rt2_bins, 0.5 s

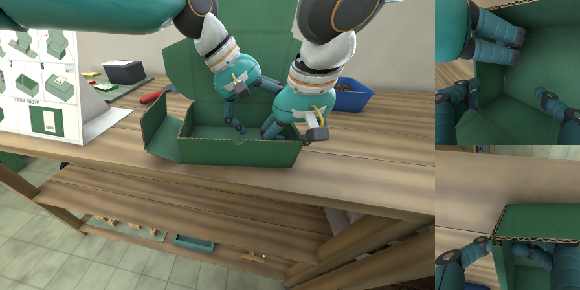R 452 -130 27, 21 -14 -97, -1 99 -14, 6, tips 0 -12 129, 12 11 130, -12 11 130. L 506 -74 61, 8 -58 -81, -5 81 -58, 83, tips 0 51 145, 12 -47 147, -12 -50 146. Base. Head 4 40. Camera 193 6 240, 76 5 -65, 7 -100 0

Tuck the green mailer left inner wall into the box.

0 128 128 127 128 128 128 255 128 136 122 128 120 123 128 121 124 109 169 182 121 126 130 159 128 112 115 128 143 115 128 143 118 128 128 128 128 128
